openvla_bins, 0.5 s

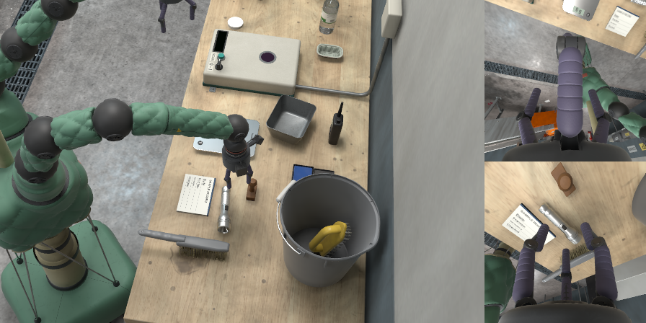R -15 52 1799, 2 59 81, 97 17 -15, 58. L -208 -423 1739, -5 58 81, 60 67 -44, 102. Camera 1649, 4 -58 -81

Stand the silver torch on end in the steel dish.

100 143 175 117 103 112 144 128 128 128 128 128 128 255
